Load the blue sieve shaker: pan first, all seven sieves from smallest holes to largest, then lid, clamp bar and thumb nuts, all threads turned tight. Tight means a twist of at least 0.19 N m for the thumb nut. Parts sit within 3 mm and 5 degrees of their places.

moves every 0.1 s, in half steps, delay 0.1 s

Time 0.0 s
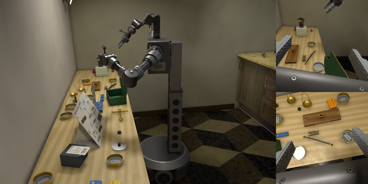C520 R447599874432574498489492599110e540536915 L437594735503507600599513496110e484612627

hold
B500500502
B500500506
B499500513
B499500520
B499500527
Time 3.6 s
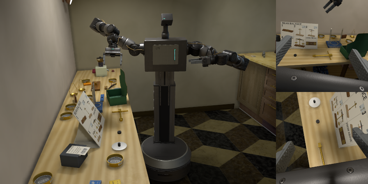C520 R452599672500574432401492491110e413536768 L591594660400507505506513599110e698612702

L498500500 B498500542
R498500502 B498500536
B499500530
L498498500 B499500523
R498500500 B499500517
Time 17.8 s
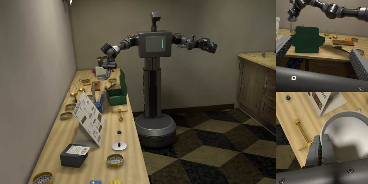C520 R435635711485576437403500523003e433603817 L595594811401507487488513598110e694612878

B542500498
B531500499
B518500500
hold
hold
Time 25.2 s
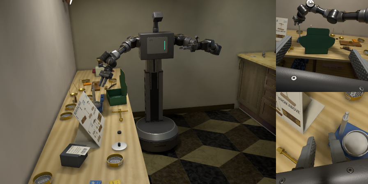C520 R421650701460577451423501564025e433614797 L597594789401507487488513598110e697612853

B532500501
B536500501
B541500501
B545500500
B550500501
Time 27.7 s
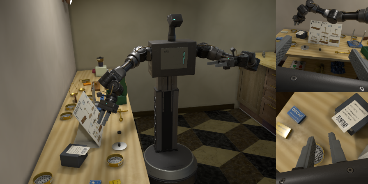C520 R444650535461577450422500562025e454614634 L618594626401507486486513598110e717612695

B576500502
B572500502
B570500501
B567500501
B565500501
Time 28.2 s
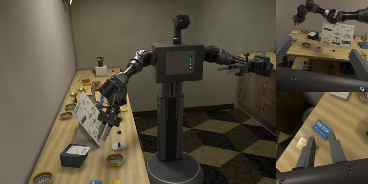C520 R450650497461577450421500562025e459614596 L624594589401507485486513598110e722612658

R500498502 B563500501
B559500501
B555500501
B552500501
B549500501
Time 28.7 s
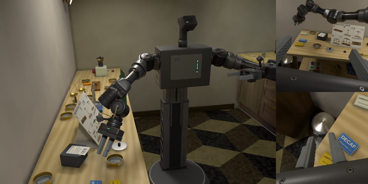C520 R455650466461577450421500562025e464614564 L628594558401507485486513598110e726612627

B544500501
B540500501
B536500501
B531500501
B526500500
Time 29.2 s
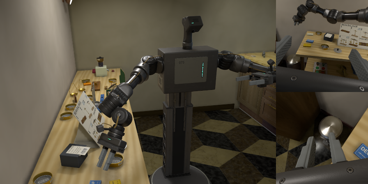C520 R458650444461577450421500561025e467614542 L631594537401507484485513598110e729612605

B522500500
B518500500
B513500500
B508500500
hold
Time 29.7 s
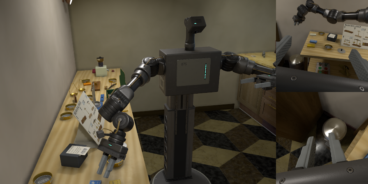C520 R460650435461577450421500561025e469614531 L633594528401507484485513598110e731612595

hold
hold
hold
hold
hold
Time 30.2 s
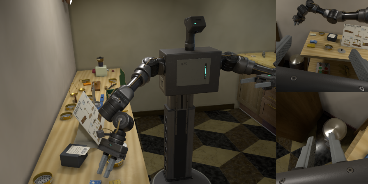C520 R460650435461577450421501561025e469614530 L633594528401507484485513598110e731612594

hold
hold
R480508513
R460518527500502500500
R434532542
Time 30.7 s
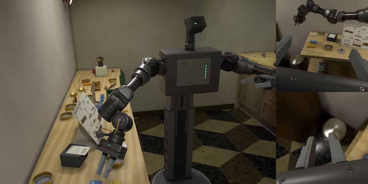C520 R458651436461577450421500561025e468615531 L633594528401507484485513598110e731612594

R418538552500504500500
R409540558
R409540562500504500500
R411538565
R413538565502504498500
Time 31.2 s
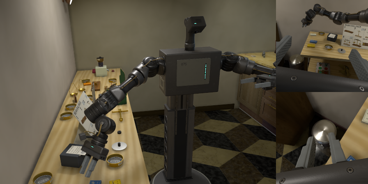C520 R436661450460577451423500564025e453620544 L633594528401507484485513598110e731612594

R413538565502504498500
R413538565500504500500
R410540567500504500500
R413538565
R411540565
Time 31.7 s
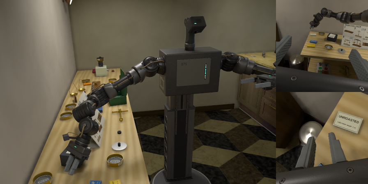C520 R414671467459578453425500566025e439620562 L633594528401507484485513598110e731612594

R411540565500502500500
R413540563
R413540561500502500500
R420536554502502500500
R433530547
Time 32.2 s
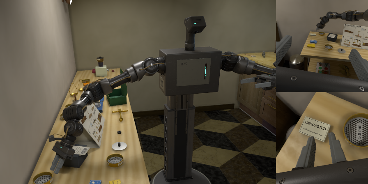C520 R391682483458578454426501568025e431615576 L633594528401507484485513598110e731612594

R449526537500502500500
R462518529
R477510517
hold
hold
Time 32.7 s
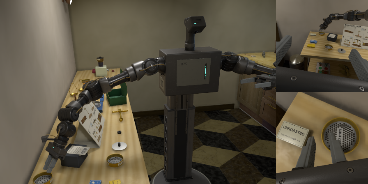C520 R380687491458578454427501568025e429614580 L633594528401507484485513598110e731612594

hold
hold
R495514491
R492528483500500502500
R491544477
R491550479
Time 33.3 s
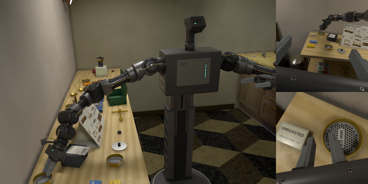C520 R380690488457578454427500568025e431617577 L633594528401507484485513598110e731612594

R496550487500502500500
R499542496
R500532500
R500524502
R498514502
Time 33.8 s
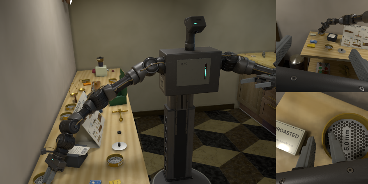C520 R379701486457578455428500569025e437625569 L633594528401507484485513598110e731612594

hold
hold
R502498500500500500474
hold
hold
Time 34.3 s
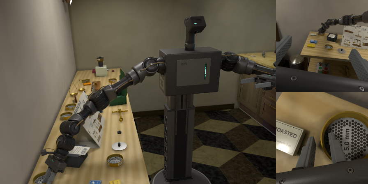C520 R379703486457578455428500569025e438626569 L633594528401507484485513598110e731612594

hold
hold
hold
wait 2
R500480500
R502456500
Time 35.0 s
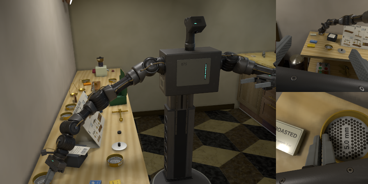C520 R379703486457578455428500569003e438626569 L633594528401507484485513598110e731612594

R513426508
R528412518500498500500e456450557
R539402523
R543398524500496500500
R545398524
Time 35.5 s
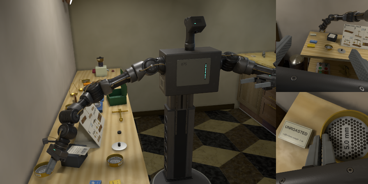C520 R383685489457578454427500569003e430615579 L633594528401507484485513598110e731612594

R547402525502496500500
R549400525
R549400527
R549402527500498498500
R551404527500496498500
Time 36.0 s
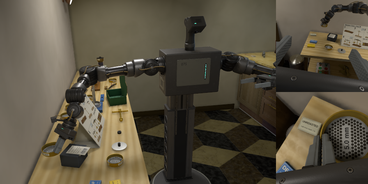C520 R395660495458578454426499567003e423591588 L633594528401507484485513598110e731612594

R555406528500496500500
R559410528500496500500
R563412529500496500500
R567418529502496500500
R567430525502494500500
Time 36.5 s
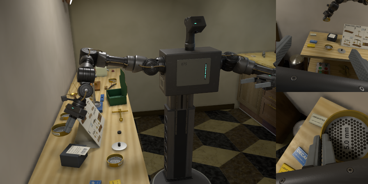C520 R410637502459578452424500565003e425566593 L633594528401507484485513598110e731612594

R564444521
R556460516500496498500
R545474512500496498500
R525486507
R510494503500498500500
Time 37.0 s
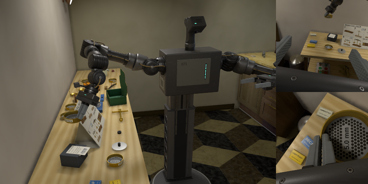C520 R425624507461578451421500562003e428556595 L633594528401507484485513598110e731612594

hold
hold
hold
B497500500
B491500500
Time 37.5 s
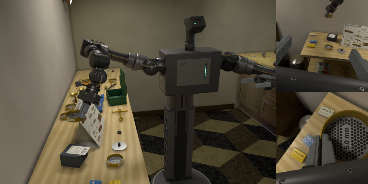C520 R426623507462578451421500561003e428555596 L633594528401507484485513598110e731612594

B484500500
B478500500
B472500500
B466500500
B460500500
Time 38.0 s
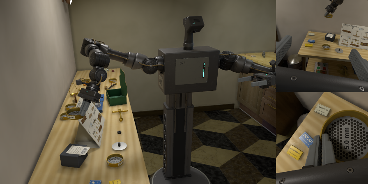C520 R425623516462578451421500561003e427555604 L632594536401507484485513598110e730612603

B454500500
B448500500
B444500499
B439500499
B435500500
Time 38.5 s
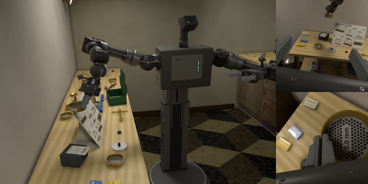C520 R421624540462578451421500561003e423555628 L628594560401507484485513598110e726612627

B433500500
B429500500
B427500500
B424500500
B423500499
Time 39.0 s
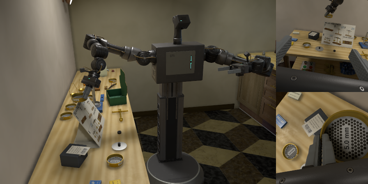C520 R416623575462578451421500561003e419555663 L623594595401507484485513598110e721612661

B422500499
B423500500
B423500500
B423500500
B425500500
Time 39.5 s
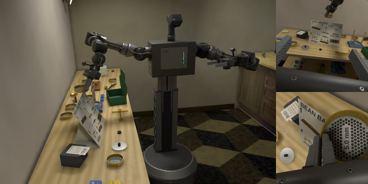C520 R411623615462578451421500561003e413555703 L618594635401507485485513598110e716612701

B428500500
B430500500
B433500499
B437500500
B441500500
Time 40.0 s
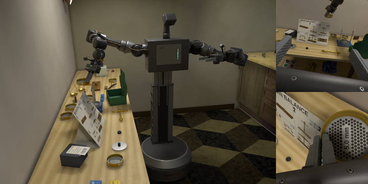C520 R405623652462578451421500561003e408555740 L612594672401507485486513598110e711612737

B444500500
B450500499
B455500500
B461500500
B466500500
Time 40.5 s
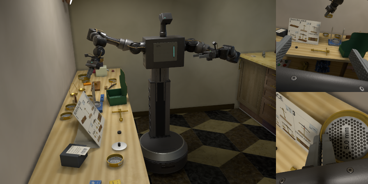C520 R401623680462578451421500561003e404555767 L608594700401507485486513598110e707612765

B473500500
B480500500
B486500500
B492500500
hold
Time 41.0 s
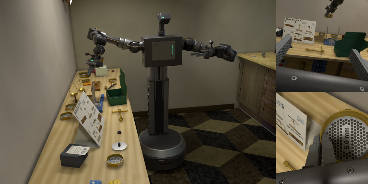C520 R400623693462578451421500561003e402555780 L607594712401507485486513598110e705612778

hold
hold
R514494518
R529490538500498500500
R544488560500496500500
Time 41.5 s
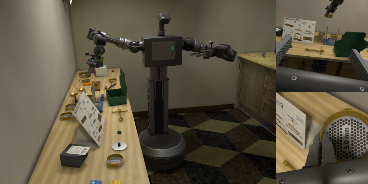C520 R400623694462578451421500561003e402555782 L607594712401507485486513598110e705612778

R553498574500494500500
R549528571500494500500
R539562558502494500500
R533590537502494500500
R532600520
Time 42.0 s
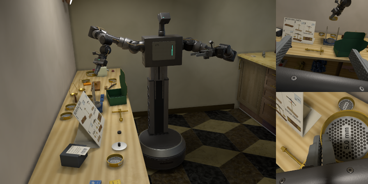C520 R412628710464578449418500558003e402554790 L607594713401507485486513598110e705612778

R533602512
R537602511502498500500
R537602509
R533602507500498500500
R525604505
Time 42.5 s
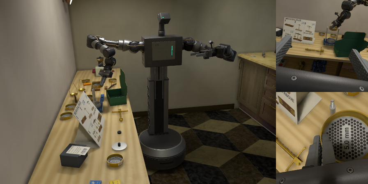C520 R421654713465578449417499555003e398573779 L607594713401507485486513598110e705612778

R516602504500498500500
R494586501
R472566498
R456550496
R444542494
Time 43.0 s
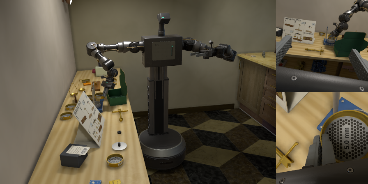C520 R422678713466579448416500555003e397586776 L607594713401507485486513598110e705612778

R445532492
R453522492
R469514494
hold
hold
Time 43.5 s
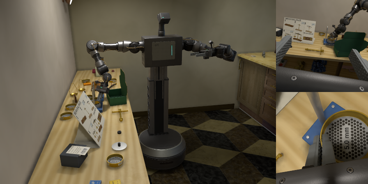C520 R410687712466579448416500554003e397583777 L607594713401507485486513598110e705612778

hold
R500498500
R500500502
R501504506496500499500
R501508506
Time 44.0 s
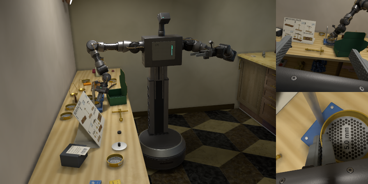C520 R410687712466578448416500554003e397583777 L607594713401507485486513598110e705612778

R499510504
R500512502
R500512500
R500508500
hold
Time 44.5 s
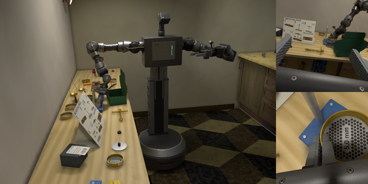C520 R410690713467578447416501554003e397585777 L607594713401507485486513598110e705612778

R502500502
hold
hold
R500500500498500500522
hold
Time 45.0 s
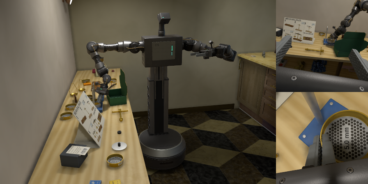C520 R410690713467578447416501554003e397585777 L607594713401507485486513598110e705612778

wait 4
R500500500
hold
hold
R500480500
R500454500
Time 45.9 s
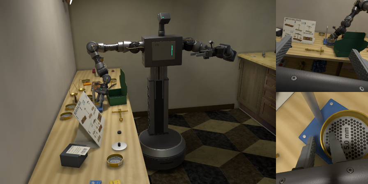C520 R410690713467577446416502554025e397585777 L607594713401507485486513598110e705612778

R504426499e505438511
R510406497e506430519
R515394496e509422519
R515390496502500500500e517412510
R509392495e523410509
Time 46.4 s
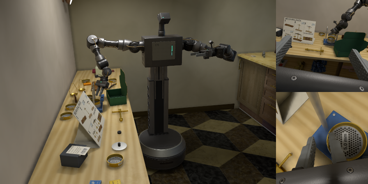C520 R412671712467577446416502554025e398570780 L607594713401507485486513598110e705611778

R495394491
R467406488
R437424487
R411452488
R396484490502500500500
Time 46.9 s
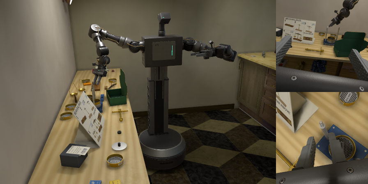C520 R407646710466578447416501554025e404548787 L607594713401507485486513598110e705612778

R394516496
R398540504
R409558514
R420572524
R430580529
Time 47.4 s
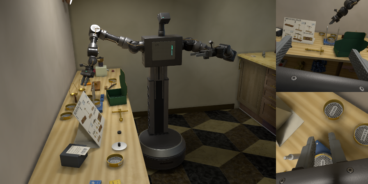C520 R381651710467578448416501554025e403552792 L607594713401507485486513598110e705612778

R437586532
R445588533
R449592535502500500500
R458582531
R466570528
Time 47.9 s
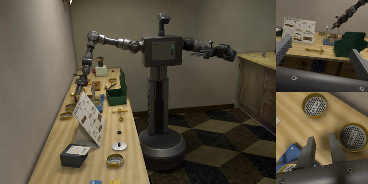C520 R365673718467578448416501554025e398566789 L607594713401507485486513598110e705612778

R473556523
R479546519
R488526513500502502500
hold
R500500502
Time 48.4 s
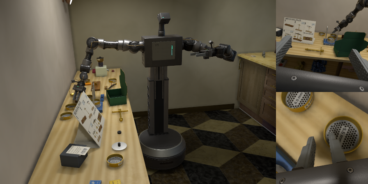C520 R359687723466579448416500554025e396576785 L607594713401507485486513598110e705612778

hold
R500502498
R495512491
R490526483
R487542478
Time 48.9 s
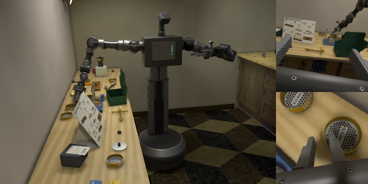C520 R358688723466578448416500555025e396577785 L607594713401507485486513598110e705612778

R487550480
R491550489
R497542495
R500534500
R502524502
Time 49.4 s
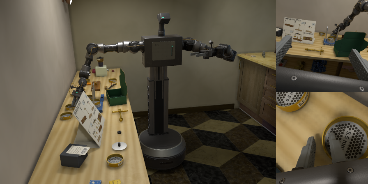C520 R356699719466579448416500555025e396589780 L607594713401507485486513598110e705612778

R500512502
R500504500
hold
R500498500500500500474
hold
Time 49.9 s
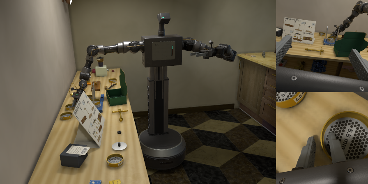C520 R356703719466578448416500555025e396592779 L607594713401507485486513598110e705612778

hold
R500500500
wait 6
R500500502
hold
hold
